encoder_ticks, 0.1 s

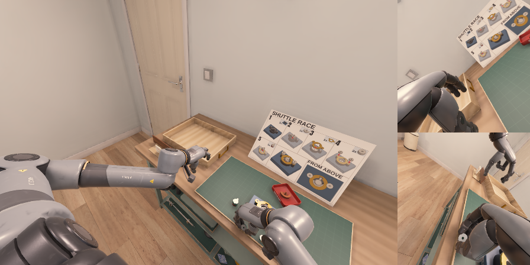R joints 16 27 -47 118 35 -69 -7, 433 27 829, 0 0 -100, 39 92 0, 13, tips 17 32 123, 25 61 124, 6 62 124, -13 40 66. L joints 9 83 -41 125 3 -36 73, 550 280 925, 34 4 -94, -92 21 -33, 69, tips 16 -4 124, 27 -89 125, 6 -89 125, -13 -40 67. Torso joints 668. Camera 126 44 1440, 71 41 -57, 50 -87 0
2229,2353,1511,3392,2450,1259,1967,13,17,32,123,25,61,124,6,62,124,-13,40,66,2151,2994,1584,3469,2079,1633,2881,69,16,-4,124,27,-89,125,6,-89,125,-13,-40,67,668

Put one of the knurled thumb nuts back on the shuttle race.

2229,2352,1512,3393,2451,1258,1968,0,21,62,110,24,47,119,6,47,117,-13,40,64,2151,2994,1584,3469,2079,1633,2881,69,16,-4,124,28,-90,125,6,-89,125,-13,-41,66,668
